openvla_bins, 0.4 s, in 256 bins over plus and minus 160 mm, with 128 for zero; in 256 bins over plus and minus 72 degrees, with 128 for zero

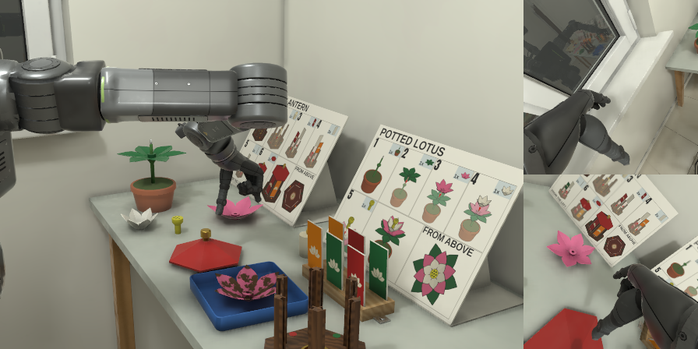R -50 65 1434, 0 96 29, 71 -21 67, 72, tips 15 -12 123, 15 106 123, 6 44 74, -10 40 66, -22 39 60. L -794 -185 1384, 0 95 30, 0 30 -95, 96, tips 15 12 123, 21 -106 124, 4 -106 125, -13 -107 122, -28 -104 102. Camera 591, 0 -95 -30

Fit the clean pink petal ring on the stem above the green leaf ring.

121 111 202 128 138 131 192 128 128 128 128 128 128 128 128 128 128 128 128 128 128 128 128 128 129 128 128 128 255 128 128 128 128 128 128 128 128 128 128 128 128 128 128 128
